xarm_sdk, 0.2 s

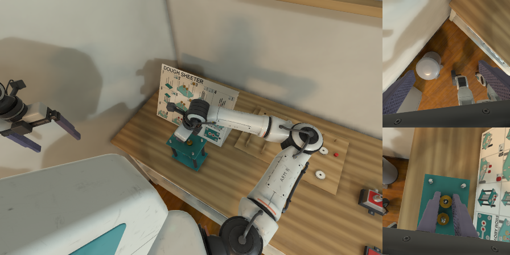R 474 -198 191, 31 26 -91, 64 -77 0, 24. L 509 222 348, 0 0 -100, 0 -100 0, 128. Base. Camera 44 -180 890, 54 -8 -84, -30 -95 -10
right.set_servo_cartesian([474.0, -198.2, 191.0, 179.7, -23.9, 39.8])
right.set_gripper_position(156)
left.set_servo_cartesian([508.9, 222.4, 348.4, 180.0, 0.0, 0.0])
left.set_gripper_position(850)
base.move(0.0, 0.0, 0.0)

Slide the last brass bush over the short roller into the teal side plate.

right.set_servo_cartesian([473.6, -197.7, 186.1, 179.7, -24.0, 39.8])
right.set_gripper_position(4)
left.set_servo_cartesian([508.8, 222.4, 348.4, 180.0, 0.0, 0.0])
base.move(-0.1, 0.0, 0.0)
